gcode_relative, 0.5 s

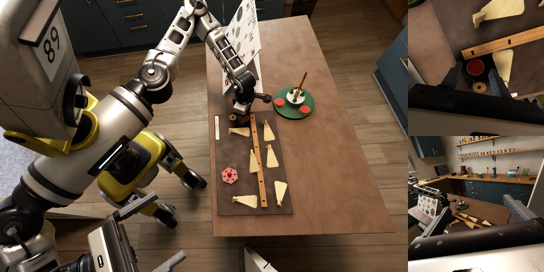R 332 -23 412, 32 94 -7, 94 -31 14, 110. L 215 452 45, 6 0 -100, 16 -99 0, 57. Base. Camera 440 45 793, -37 27 -89, 78 61 -14

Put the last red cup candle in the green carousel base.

T2 G91 G1 X0.4 Y0.2 Z-13.9
